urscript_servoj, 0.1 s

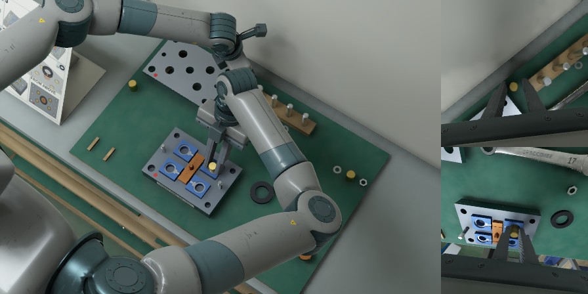R joints 57 26 -77 92 81 -99 65, 495 -110 69, -38 0 -92, 0 -100 0, 20. L joints 73 4 -103 56 -104 56 -153, 752 -29 40, 23 -12 -97, -51 -86 -1, 39. Torso joints 830. Base. Camera -10 -527 1658, 32 25 -92, 57 -82 -3
servoj([0.9977, 0.4464, -1.3408, 1.5999, 1.4072, -1.7213, 1.1260]) # right
rq_move(216) # right
servoj([1.2812, 0.0740, -1.7930, 0.9695, -1.8232, 0.9785, -2.6630]) # left
rq_move(178) # left
set_torso([0.830])
set_base([0.000, 0.000, 0.0000])

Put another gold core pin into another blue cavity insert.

servoj([0.9954, 0.4598, -1.3453, 1.6458, 1.3645, -1.6999, 1.1524]) # right
rq_move(219) # right
servoj([1.2828, 0.0747, -1.7937, 0.9714, -1.8231, 0.9825, -2.6596]) # left
set_base([0.000, 0.000, 0.0002])
